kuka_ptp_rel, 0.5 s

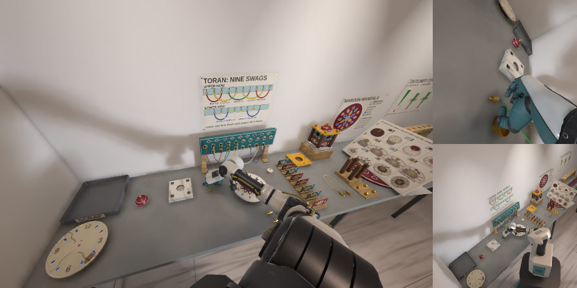R joints 1 46 94 66 -59 -58, 448 -432 43, 21 -18 -96, 63 77 0, 12, tips 18 28 106, 17 66 108, 6 43 74, -10 40 66, -21 39 59. Torso joints 417. Base. Head -45 35. Camera 56 -68 717, 58 -58 -58, -71 -71 0

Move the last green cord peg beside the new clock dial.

PTP_REL {A1 2.70, A2 -4.71, A3 -4.00, A4 -2.97, A5 -1.01, A6 -3.20}
GRIP(12.0)
